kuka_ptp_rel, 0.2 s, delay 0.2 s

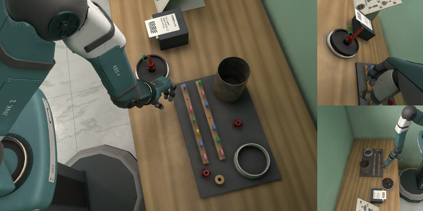R joints -22 47 133 -35 -24, 445 157 92, 10 -22 -97, 75 65 -7, 22, tips 15 28 125, 24 65 126, 6 65 125. Torso joints 791. Base. Camera 418 -187 945, 1 36 -93, 97 -22 -8

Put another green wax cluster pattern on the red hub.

PTP_REL {A1 2.88, A2 1.36, A3 -1.55, A4 -1.47, A5 5.03}
GRIP(22.0)
